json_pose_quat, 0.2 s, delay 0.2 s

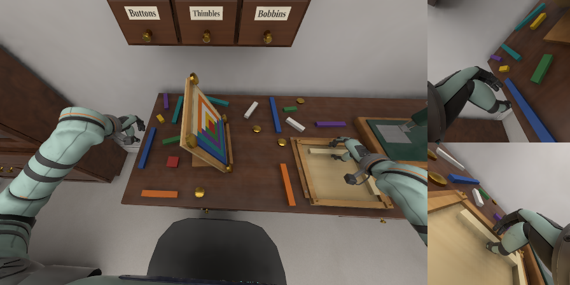R 460 -419 29, 34 0 -94, 94 0 34, 26, tips 14 18 104, 20 58 105, 6 57 105. L 470 291 76, 0 0 -100, -100 1 0, 34, tips 13 -16 104, 18 -62 105, 4 -63 105. Base. Head 3 46. Camera 202 4 504, 50 4 -87, 5 -100 -1
{"right": {"position": [0.460, -0.419, 0.029], "rotation": [0.123, 0.696, 0.697, 0.125], "gripper": 0.026, "thumb": [0.014, 0.018, 0.104], "index": [0.020, 0.058, 0.105], "middle": [0.006, 0.057, 0.105]}, "left": {"position": [0.470, 0.291, 0.076], "rotation": [0.000, -0.705, 0.709, -0.002], "gripper": 0.034, "thumb": [0.013, -0.016, 0.104], "index": [0.018, -0.062, 0.105], "middle": [0.004, -0.063, 0.105]}, "base": [0.000, 0.000, 0.000], "head": [0.052, 0.809]}

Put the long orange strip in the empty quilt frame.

{"right": {"position": [0.478, -0.419, 0.029], "rotation": [0.126, 0.694, 0.697, 0.130], "gripper": 0.025, "thumb": [0.012, 0.020, 0.104], "middle": [0.006, 0.058, 0.105]}, "left": {"position": [0.471, 0.291, 0.076], "thumb": [0.013, -0.016, 0.105]}}
